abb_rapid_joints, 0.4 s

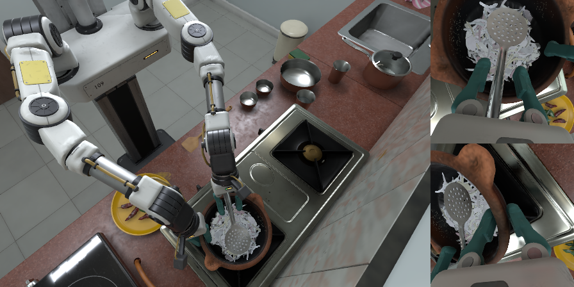R joints 27 91 71 48 101 -50 51, 693 -183 200, 40 13 -91, -46 -83 -31, 12. L joints 1 99 88 40 78 -47 12, 690 -77 225, 50 -29 -81, -50 -87 0, 32. Torso joints 881. Camera 796 -239 880, -36 36 -86, 70 71 0
T_ROB_R: MoveAbsJ [27.3,91.4,70.5,47.8,101.5,-50.1,51.0], vmax, fine, tool0;
T_ROB_R: g_MoveTo 12.0;
T_ROB_L: MoveAbsJ [1.1,98.6,88.2,39.8,78.4,-47.2,12.4], vmax, fine, tool0;
T_ROB_L: g_MoveTo 32.0;
Set_torso [880.9];

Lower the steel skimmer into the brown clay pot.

T_ROB_R: MoveAbsJ [29.4,89.6,70.5,51.4,101.3,-50.3,52.7], vmax, fine, tool0;
T_ROB_R: g_MoveTo 36.0;
T_ROB_L: MoveAbsJ [18.0,89.7,87.8,68.7,76.6,-55.1,25.4], vmax, fine, tool0;
